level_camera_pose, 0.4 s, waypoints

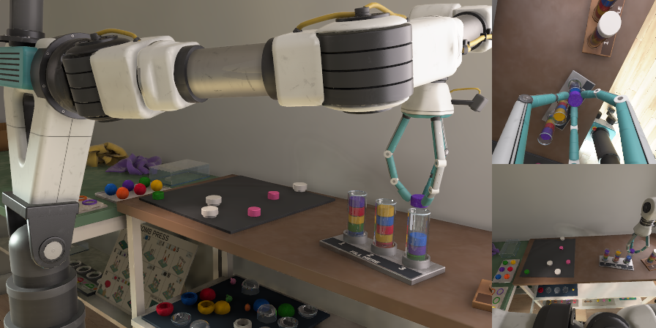R 310 250 878, -1 100 0, -79 -1 -61, 26, tips 0 -18 199, 19 11 199, -17 10 199. Base. Camera 388, 0 21 98, 100 0 0
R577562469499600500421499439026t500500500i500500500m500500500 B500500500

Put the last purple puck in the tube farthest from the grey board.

R577566469497600499421497439026t500499500i501500500m499500500
